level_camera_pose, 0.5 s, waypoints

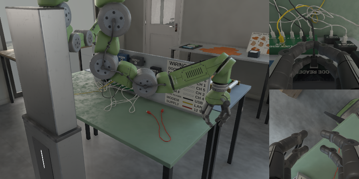R 339 479 821, 0 100 0, -100 0 -9, 24, tips 19 -20 147, 18 20 147, -18 20 147, -18 -20 147. L -223 394 1639, 6 100 6, -74 0 68, 0, tips 18 4 146, 18 -5 146, -18 -13 145, -18 13 145. Base. Camera 665, 0 37 93, 100 0 0
R585620455500600500400500491024t500500500i500500500m500500500r500500500 L444599660506600506426500568000t500500500i500500500m500500500r500500500 B500500500

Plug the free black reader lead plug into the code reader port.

R585620455500600501400500491024t500501500i500501500r500499500 L444598660506600507426500568026t500517501i500484501m500491502r500509502
